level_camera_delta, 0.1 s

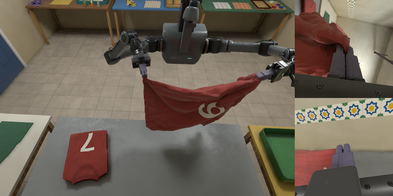R -17 543 609, 20 14 -97, -98 0 -20, 2. L 533 540 585, -96 14 -25, -13 -99 -4, 6. Base. Camera 1937, 0 76 65, 100 0 0

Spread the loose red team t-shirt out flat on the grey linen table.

R494500500500500500499 L500500500500500500494 B500500500
